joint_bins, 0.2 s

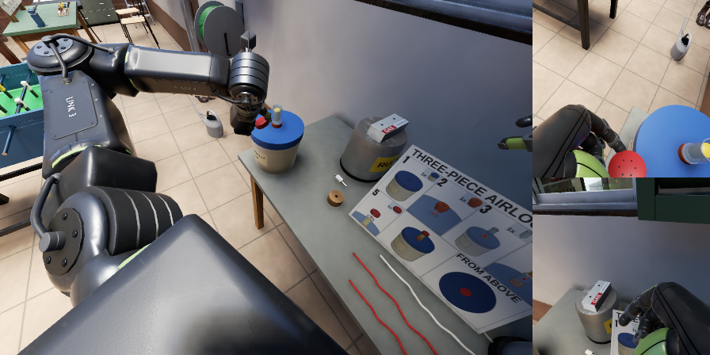R joints 81 39 -38 123 -112 95 -83, 448 -77 485, 14 67 -73, 98 -21 0, 34, tips 15 13 124, 15 80 125, 7 44 74, -10 40 66, -21 39 60. L joints 124 73 -117 131 -111 97 7, 427 365 308, 69 -9 -72, 35 -82 45, 24, tips 15 -19 124, 15 -71 125, 6 -45 63, -10 -43 56, -22 -42 51. Torso joints 463. Base. Head 40 52. Camera 80 49 645, 47 40 -79, 64 -77 0

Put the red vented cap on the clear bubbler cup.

128 128 128 128 128 128 128 88 128 128 128 128 128 128 128 128 128 128 128 128 128 128 128 126 129 125 120 111 119 93 22 128 128 128 128 128 128 128 128 128 128 128 128 128 128 128 128 128 128 128 128 128
